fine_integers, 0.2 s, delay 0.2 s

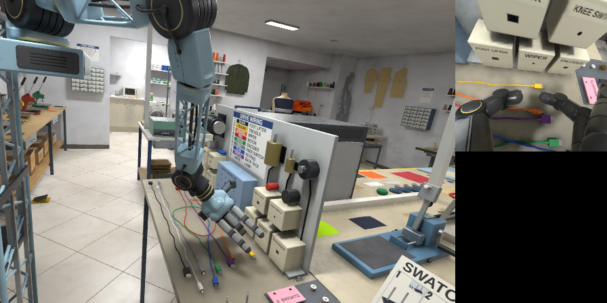R 654 -281 92, 68 -15 -72, -3 -99 17, 28, tips 0 -27 158, 30 125 157, 0 24 160, -30 125 157. Base. Camera 230 -982 565, 43 87 -24, 90 -41 11
65363,-28109,9186,27636,459,10902,2797,0,-2691,15806,3034,12492,15673,0,2436,16041,-3034,12459,15702,0,0,0

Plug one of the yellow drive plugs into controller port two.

68853,-31735,5928,27871,589,11168,2791,0,-2766,15819,3034,12506,15646,0,2512,16052,-3034,12507,15721,3,0,-4
